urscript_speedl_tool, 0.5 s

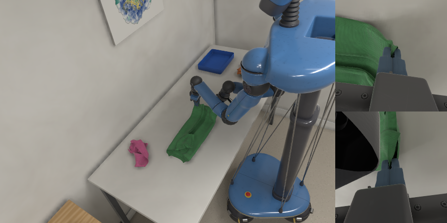R 130 1192 1244, -36 92 14, 54 8 84, 4. L 12 1192 1324, -4 98 17, 53 -12 84, 4. Base. Camera 2086, -11 68 73, 99 16 0

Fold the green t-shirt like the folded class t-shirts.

speedl(in_tool([0.039, -0.068, -0.103, -0.01, 0.14, -0.02]), a=5) # right
rq_move(255) # right
speedl(in_tool([0.017, -0.050, -0.123, -0.22, 0.08, -0.04]), a=5) # left
rq_move(255) # left
set_base([0.000, 0.000, 0.000])
